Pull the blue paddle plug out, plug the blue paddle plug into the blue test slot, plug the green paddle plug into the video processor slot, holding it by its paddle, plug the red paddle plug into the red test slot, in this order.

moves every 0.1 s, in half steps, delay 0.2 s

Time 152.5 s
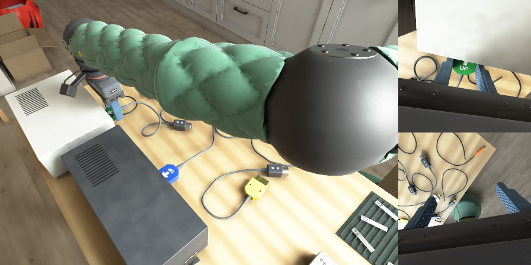C549 R481576443500600500509500600110e573538528 L443631376501600501435500576039e533545291

R506494498 L506494498
hold
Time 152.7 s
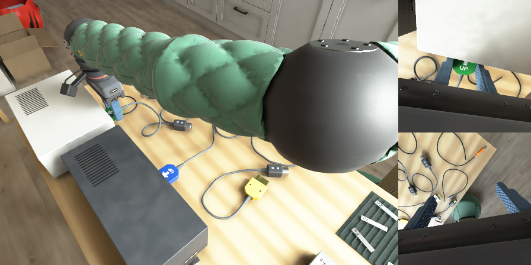C549 R480576443500600500509500600110e573538528 L443631376501600501435500576039e533543291

L506494498500500500512
hold
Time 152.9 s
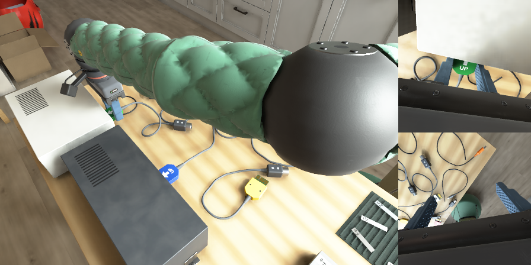C549 R481576443500600500510500600110e573538529 L443631376500600501435500576039e533543291

hold
L504494499
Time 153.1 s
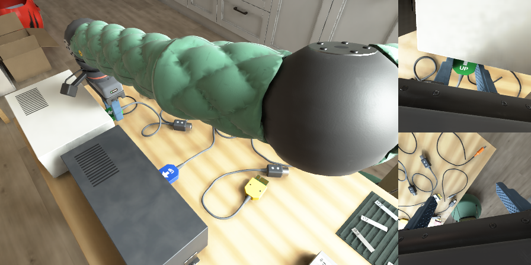C549 R481576443500600500510500600110e573538529 L443631376500600501435500576040e533543291

hold
hold
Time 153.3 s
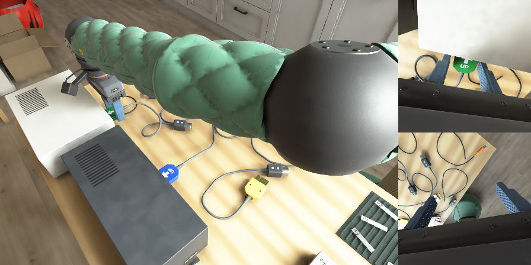C549 R481576443500600500510500600110e574538529 L443630377500600501435500576051e533543290

R502498499
hold
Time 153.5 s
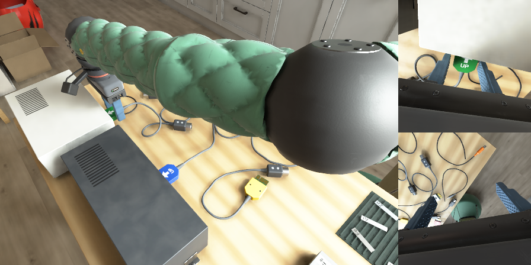C549 R481576443500600500510500600110e573538529 L443630377500600501435500576051e533543291

hold
L503496498
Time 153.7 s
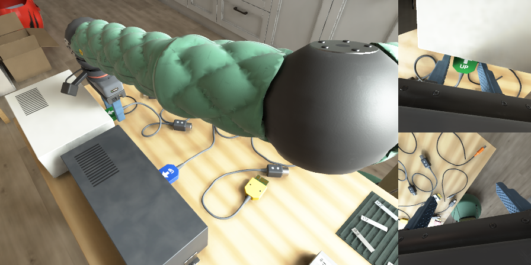C549 R481576443500600500510500600110e573538529 L443631377501600501435500576051e533543291

hold
hold
L503496498
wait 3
